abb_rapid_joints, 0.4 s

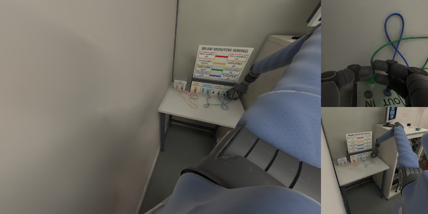R joints 0 111 -60 68 -19 47 49, 357 -1115 47, 24 10 -97, 74 62 25, 0, tips 0 -14 159, 15 5 160, -15 11 161. Torso joints 687. Base. Head -39 40. Camera 120 -66 662, 60 -47 -65, -62 -78 -1
MoveAbsJ [-0.4,111.3,-59.8,67.8,-19.4,47.3,48.6], vmax, fine, tool0;
g_MoveTo 0.0;
Set_thumb [0.0,-14.3,159.4];
Set_index [15.2,4.6,160.0];
Set_middle [-15.2,10.6,160.9];
Set_torso [686.8];
Set_base [0.0,0.0,0.0];
Set_head [-38.5,40.1];

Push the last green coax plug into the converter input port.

MoveAbsJ [-0.4,110.9,-59.7,67.5,-19.4,46.7,48.8], vmax, fine, tool0;
Set_thumb [0.0,-9.9,156.9];
Set_index [15.2,2.8,159.0];
Set_middle [-15.2,6.1,159.0];
